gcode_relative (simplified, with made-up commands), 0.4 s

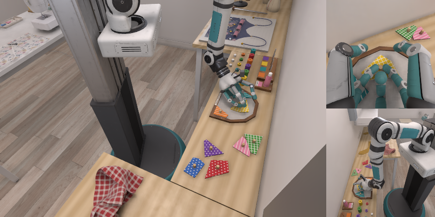R 542 -82 31, 53 -60 -60, -76 -3 -65, 46, tips 0 -59 146, 57 -18 147, 8 10 147, 13 -17 93, -11 -4 147. Base. Camera 298 -751 714, -12 67 -73, 99 10 -8

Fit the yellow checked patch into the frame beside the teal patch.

G91 G1 X1.1 Y0.3 Z22.1 A-0.1 B0.1 C2.0 S30.7
